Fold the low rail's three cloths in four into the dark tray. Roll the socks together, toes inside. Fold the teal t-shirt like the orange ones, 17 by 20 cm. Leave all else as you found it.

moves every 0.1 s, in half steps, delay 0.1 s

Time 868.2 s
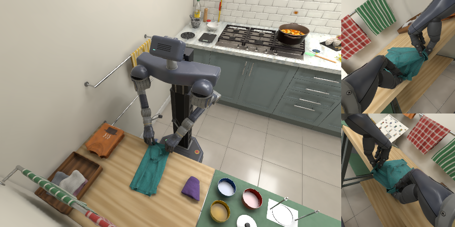C549 R450776420509594467510466407000t516534625i524549625m502548626r487547621l472548609e420732536 L477776408471594481569534564000t513462625i520448626m505449626r488453621l473451609e565728487

R499490496 L499490496
R498486493 L499486496502500499500
R498486493502500499500 L499484496
R498484493 L500484494
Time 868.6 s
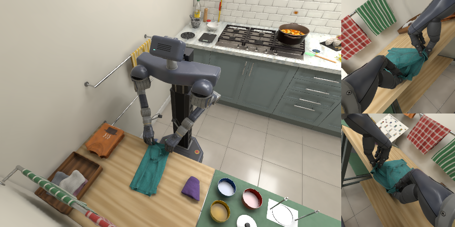C549 R450775419509594468510467406000t516535625i524549625m502548626r487547621l472548609e419733535 L477774407472594482569533564000t513462625i520448626m505449626r488453621l473451609e564728487

R498484493502500499500 L501484494502500500500
R497484495 L501486494
R498484493502500500500 L500486494502502499500
R496484491502500500500 L498482493
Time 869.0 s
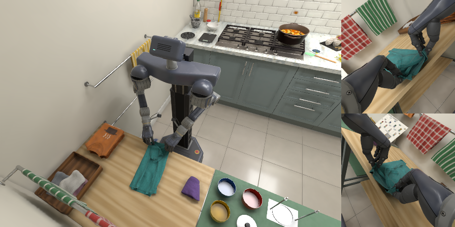C549 R449771418510595470509469406000t516535625i524549625m502548626r487547621l472548609e417734533 L477771406472594483569532564000t513462625i520448626m505449626r488453621l473451609e564730486

R495482488504500499500 L498480491504500499500
R495480488504500499500 L497480487504500499500
R497478487504500499500 L497480487505500497500
R495480486504500499500 L499480487
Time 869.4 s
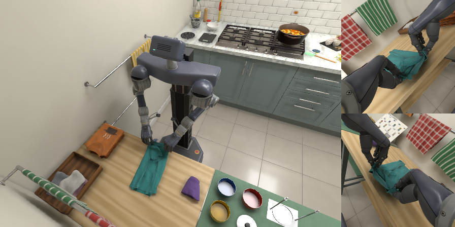C549 R448767416511595472509471405000t516535625i524549625m502548626r487547621l472548609e416737529 L476767404472595486570530565000t513462625i520448626m505449626r488453621l473451609e562733484

R497480489504500499500 L499480489504500499500
R497478489504500499500 L497480489504500499500
R497478489504500499500 L497478487504500499500
R495480488e505518470 L499480489505500497500
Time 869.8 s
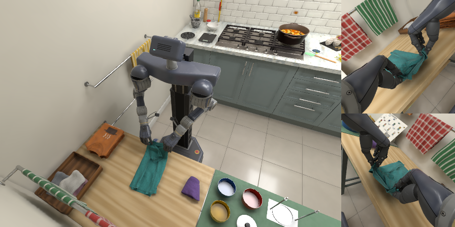C549 R447763413512596475509474404000t516535625i524549625m502548626r487547621l472548609e417742523 L476763402474596489570527566000t513462625i520448626m505449626r488453621l473451609e558738480

R495480486502500499500e506520468 L499480489
R498484491502500499500e506516475 L498484491502500499500
hold
hold
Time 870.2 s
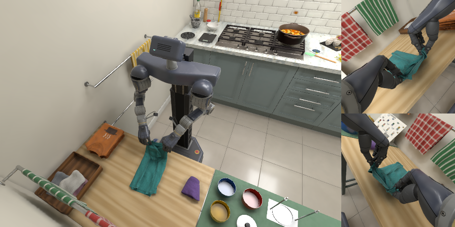C549 R446759411513597478509477403000t516535625i524549625m502548626r487547621l472548609e419746517 L475759399475597492571524567000t513462625i520448626m505449626r488453621l473451609e554744475

R501500502500500500500
hold
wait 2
R501500502 L501498502
hold
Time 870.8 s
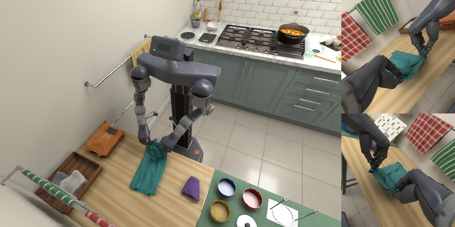C549 R446759411513597478509477403000t516535625i524549625m502548626r487547621l472548609e419746516 L475759399475597492571524567000t513462625i520448626m505449626r488453621l473451609e554744474

L502500500
L502500500
R500498498 L500498498
R496490491502500499500 L498490491502500500500
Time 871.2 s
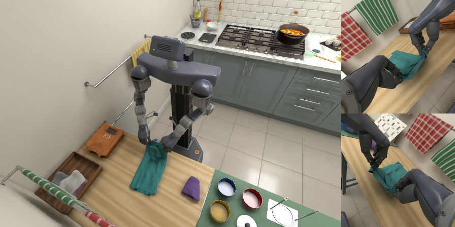C549 R446759411513597478509477403000t516535625i524549625m502548626r487547621l472548609e418746517 L475758399475597492571523567000t513462625i520448626m505449626r488453621l473451609e554744474

R494482484505500497500 L498482485504500499500
R495480480504498499500 L496480483505500497500
R495480480504498499500 L495480480505500497500
R494478482507500498500 L495480480505500497500
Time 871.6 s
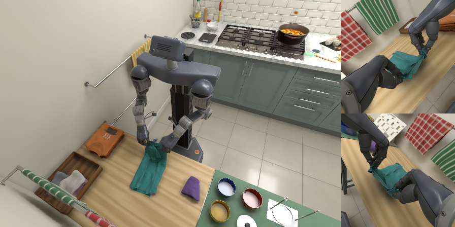C549 R445755407514597481509479403000t516535625i524549625m502547626r487547621l472548609e423751509 L474755396476597495571521567000t513462625i520448626m505449626r488453621l473451609e550749468

R494478484 L496478483504500499500
R496480484504500499500 L496478484504500499500
R494480482504500499500 L496480483505498497500
R492478482504500499500 L496480483507500498500
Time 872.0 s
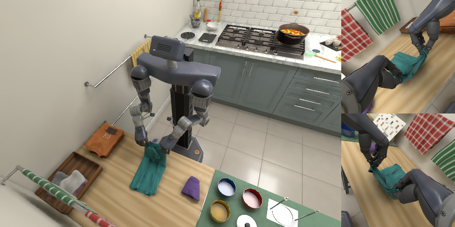C549 R444751403516598485508483402000t516535625i524549625m502547626r487547621l472548609e434756496 L473750392478597498571517568000t513462625i520448626m505449626r488453621l473451609e543754456

R494478482507500498500 L496480484506500500500
R496478483507500498500 L496480483504500499500
R494480482504500499500 L497480481505500497500
R489484477507500498500 L492482475505500497500
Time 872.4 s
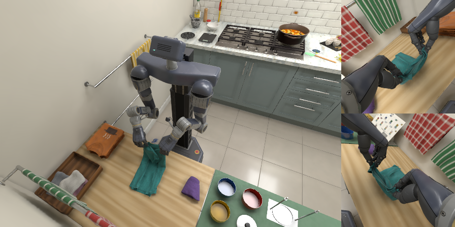C549 R442746399518598489508487401000t516535625i524549625m502547626r487547621l472548609e447757479 L472746388479598503571513569000t513462625i520448626m505449626r488453621l473451609e538757443

R487488470507500498500 L487486470507500498500
R488488466507500498500 L488488468509500496500
R488488468509500498500e527472428 L488488468509500496500
R488488468509500498500 L488486468507500498500
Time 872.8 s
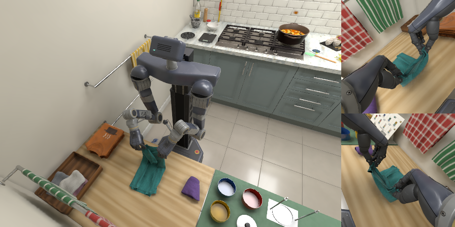C549 R440743392520598495508493401000t516535625i524549625m502547626r487547621l472548609e454753463 L469743381482598509572507569000t513462625i520448626m505449626r488453621l473451609e532757428

R488488468507500496500 L488486468507500498500
R486486467507500498500 L488488468509500496500
R486486467509500498500 L488488468509500496500
R488488468509500498500 L488488468507500498500
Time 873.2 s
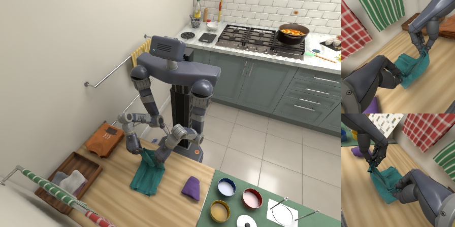C549 R437741385522598501508499400000t516535625i524549625m502547626r487547621l472548609e457747449 L467741374484597516572501570000t513462625i520448626m505449626r488453621l473451609e527754416

R488490468507500498500 L488490468507500498500
R488498468507500496500 L488498468507500496500
R488508468507502496500 L486506467507500496500
R488510468507500498500 L486510467507500498500
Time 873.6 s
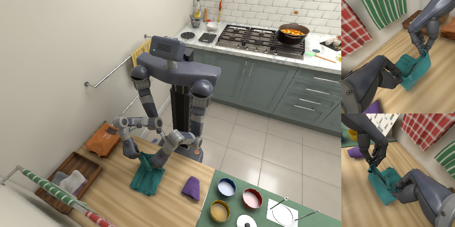C549 R434740377525597508508506400000t516535625i524549625m502547626r487547621l472548609e456741440 L464740366487597521572494570000t513462625i520448626m505449626r488453621l473451609e524750406

R488510468507500498500 L488510468509500498500
R488510468507500498500 L488510468509500498500
R486510467509500498500 L488510468507500498500
R488510468509500498500 L488510468507500496500
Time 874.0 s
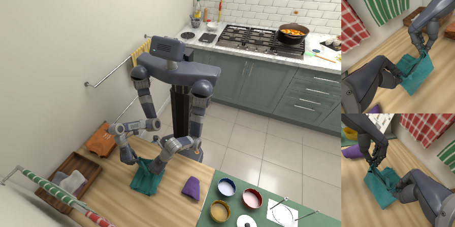C549 R431743370527595514508512401000t516535625i524549625m502547626r487547621l472548609e453737434 L461742358488595528572488569000t513462625i520448626m505449626r488453621l473451609e521747401

R488510468507500498500 L488510468507498496500
R485510469507502498500 L488510468507498498500
R487512470507500498500e490476475 L488510468507500498500
R490514475505500497500 L490514475505500497500
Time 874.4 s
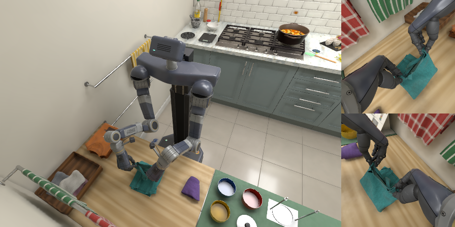C549 R428745362529594520508519402000t516535625i524549625m502547626r487547621l472548609e450733429 L458745351491594534571482568000t513462625i520448626m505449626r488453621l473451609e519744396

R492518482505500497500 L492516482504500499500
R493518486504500499500 L494518484504500499500
R494518484504500499500 L494518484505500497500
R494520484 L494520484
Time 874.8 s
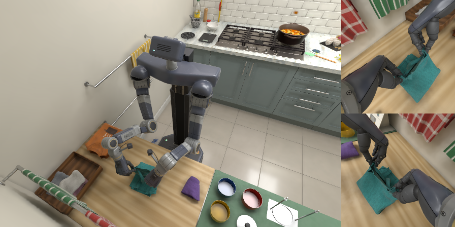C549 R427749358531592524509523403000t516535625i524549625m502547626r487547621l472548609e448730425 L456749346492592538571478567000t513462625i520448626m505449626r488453621l473451609e518742393

R492520483502500499500 L494520484504500499500
R494520484505500497500 L494518484504500499500
R494518484504500499500 L494518484505500497500
R492518483504500499500 L494520484
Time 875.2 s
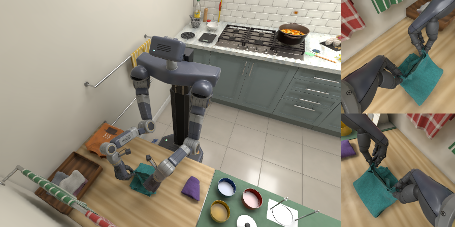C549 R425754353532591528509526404000t516535625i524549625m502547626r487547621l472548609e445728423 L455754342494591542571474566000t513462625i520448626m505449626r488453621l473451609e517740391

R494520484504500499500 L492518482502500499500
R494520484504502499500 L494518484504498499500
R493518486504500499500 L494520484504498499500
R494516490502500499500 L495518488502500499500
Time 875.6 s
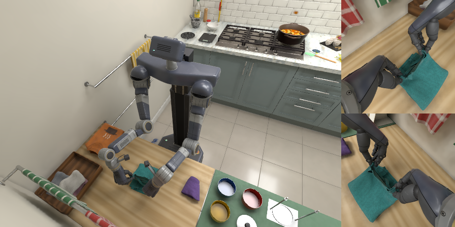C549 R424759349533589531509530405000t516535625i524549625m502547626r487547621l472548609e442725421 L453758338495589545570471566000t513462625i520448626m505449626r488453621l473451609e516738389

R496514493502500499500 L496514493502500499500
R498514493502500499500 L497514495502500499500
R498514493502500499500 L498514493502500499500
R498514493 L498514493502500499500
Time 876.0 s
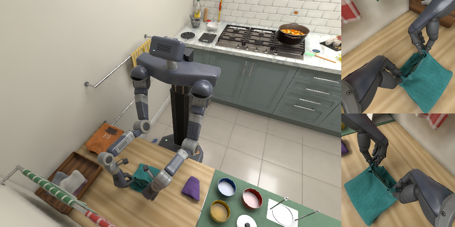C549 R423762347534588533510532406000t516535625i524549625m502547626r487547621l472548609e439723420 L452762336496588547569469565000t513462625i520448626m505449626r488453621l473451609e515736388

R497514495502500499500 L498514493502500499500
R495514495 L498514493502500499500
R497512495502500500500 L497512495502500499500
R500506498502500500500
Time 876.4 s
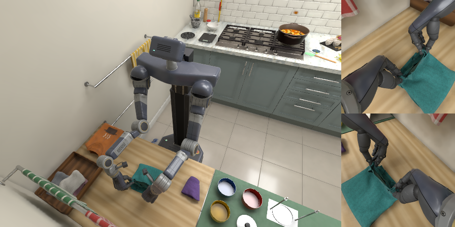C549 R422766345535587535510534406000t516535625i524549625m502547625r487547621l472548609e437721419 L452766334497587549569466564000t513462625i520448626m505449626r488453621l473451609e514735386

R500500502
Ri495484493 L501498502
hold
hold
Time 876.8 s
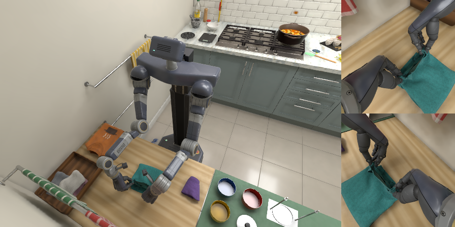C549 R422766345535587536510534407000t515536625i522550625m502547625r487547621l472548609e436721418 L452766334497587549569466564000t513462625i520448626m505449626r488453621l473451609e514734386

Ri497483492
L500498502
R500498502
Rt503530487
hold
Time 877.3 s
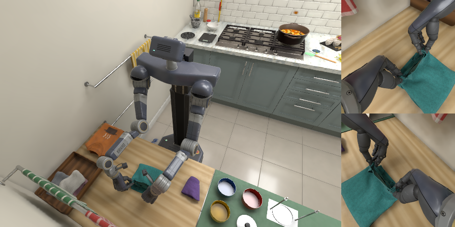C549 R422766345535587536510534407000t515536625i523550626m502547625r487547621l472548609e436720418 L451766334497587549569466564000t513462625i520448626m505449626r488453621l473451609e514734386

hold
R498500501500500498500 L500500500502500500500
R496504499502500499500 L499504496
R497506497 L497506495502500499500
R499506496502500500500 L497506495
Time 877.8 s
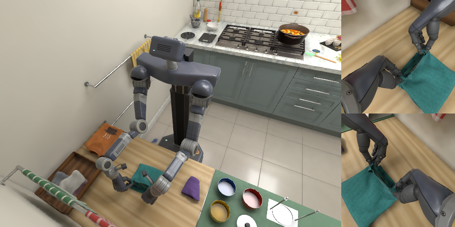C549 R421767344536586537510535407000t515536625i523550626m502547626r487547621l472548609e434719418 L451767333497586550569465564000t513462625i520448626m505449626r488453621l473451609e513733385

R497504495502500499500 L499504496502500499500
R497504497502500499500 L499504496
R497506497 L499506496502502499500
R497506497502502500500 L499506496
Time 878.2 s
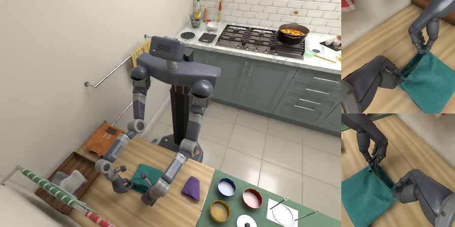C549 R421769343536585538511537408000t515536625i523550626m502547626r487547621l472548609e432717417 L451768331498585552569463563000t513462625i520448626m505449626r488453621l473451609e512731384

R497504497502502499500 L500506494502500500500
R498504500 L499506496
R498502501 L500502498502500499500
hold
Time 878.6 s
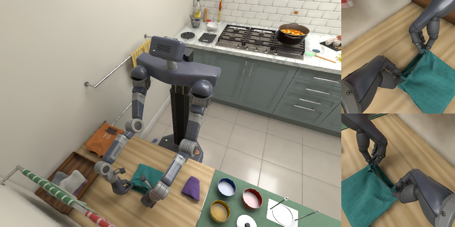C549 R420770342537584539510538408000t515536625i523550626m502547626r487547621l472548609e429714416 L450770330498584554569462562000t513462625i520448626m505449626r488453621l473451609e511729383

hold
hold
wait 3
R501498502 L500498502498500501500
Rt502524490i497487494m502496497r500503501l500503501 Lt505476490i499515494m499505497r499497501l499498500
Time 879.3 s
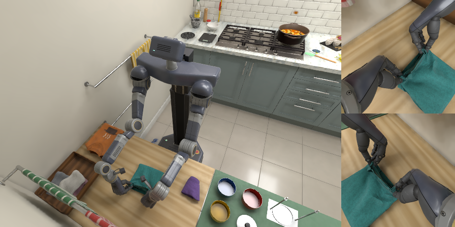C549 R420770342537584539510538408000t515536625i523550626m502547626r487547621l472548609e429714416 L450770330499584554569461561000t513462625i520448626m505449626r488453621l473451609e511729382

R500498502498500501500t501509496i498501499m501507500r500507500l499509501 L500498500498500501500t503492496i501501498m499495498r500493500l498490501
R500498502t500493499i499515501m501516500r500518501l500519500 Lt503508500i502488500m499486500r499482501l499485500
R502498500498498501500t499488500i499512499m501515500r500514500l500516500 L500498500496500499500t503513500i502485499m500488499r500486500l500484500
R500496500t499485501i498515498m501514499r501508499l501508499 L500498500t502516501i500485499m500488500r501492499l501490499
